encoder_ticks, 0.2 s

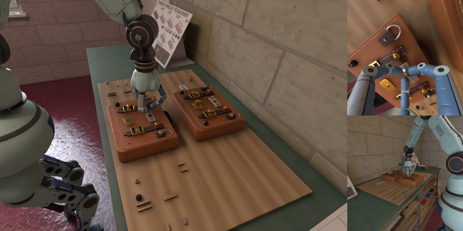R joints 43 24 110 8 40 35, 326 -312 86, 0 0 -100, 11 -99 0, 15, tips 0 -14 133, 14 8 132, -14 8 132. Torso joints 279. Base. Camera 22 -775 503, 52 57 -63, 75 -66 3
2532,2324,3304,2139,2501,2451,15,0,-14,133,14,8,132,-14,8,132,279,0,0,2048

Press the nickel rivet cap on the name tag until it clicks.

2533,2324,3299,2138,2507,2452,7,0,-10,133,10,6,132,-10,6,132,279,0,0,2048
